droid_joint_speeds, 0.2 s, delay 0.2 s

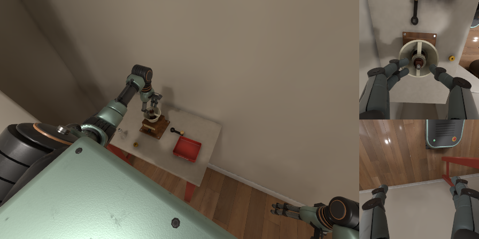R joints -9 21 116 22 -106 -81, 365 -312 169, 0 0 -100, 0 100 0, 126, tips 0 -75 146, 12 74 147, -12 74 147. L joints 20 33 76 31 -98 -1, 504 470 189, 0 -1 -100, -99 -11 0, 41, tips 0 29 145, 12 -29 147, -12 -29 146. Torso joints 916. Base. Head 32 54. Camera 115 40 848, 50 31 -81, 52 -85 0

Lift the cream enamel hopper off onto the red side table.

[0.00, 0.01, 0.00, 0.01, 0.00, 0.00, 0.00, 0.000, 0.000, 0.000, 0.000, 0.000, 0.000, 0.000, 0.000, 0.000, -0.01, -0.03, -0.07, -0.03, 0.07, -0.02, 0.67, 0.000, 0.000, 0.000, 0.000, 0.000, 0.000, 0.000, 0.000, 0.000, 0.000, 0.000, 0.000, 0.00, 0.00, 0.00]
